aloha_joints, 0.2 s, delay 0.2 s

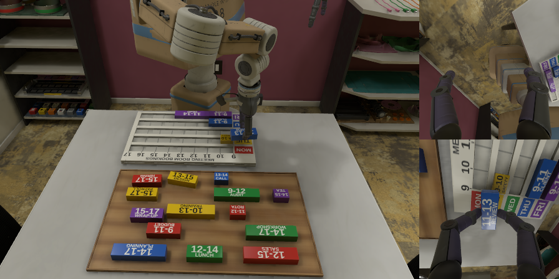R joints 95 38 -108 123 -71 -3 47, 299 -225 74, -6 8 -99, -59 80 10, 24, tips 0 -20 146, 0 20 146. L joints 139 33 -114 117 -75 36 -99, 339 241 292, 0 0 -100, 0 -100 0, 126, tips 0 75 146, 0 -74 147. Torso joints 466. Base. Camera 604 -938 661, -40 67 -63, 86 52 0
[2.422, 0.568, -1.994, 2.045, -1.307, 0.624, -1.729, 1.00, 0.000, 0.075, 0.146, 0.000, -0.074, 0.147, 1.650, 0.661, -1.881, 2.142, -1.238, -0.053, 0.818, 0.19, 0.000, -0.020, 0.146, 0.000, 0.020, 0.146, 0.466, 0.000, 0.000, 0.000]

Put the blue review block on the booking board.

[2.424, 0.569, -1.994, 2.045, -1.308, 0.626, -1.730, 1.00, 0.000, 0.075, 0.146, 0.000, -0.074, 0.147, 1.595, 0.404, -1.860, 2.320, -1.223, -0.151, 1.187, 0.07, 0.000, -0.004, 0.139, 0.000, -0.004, 0.136, 0.465, 0.000, 0.000, 0.000]
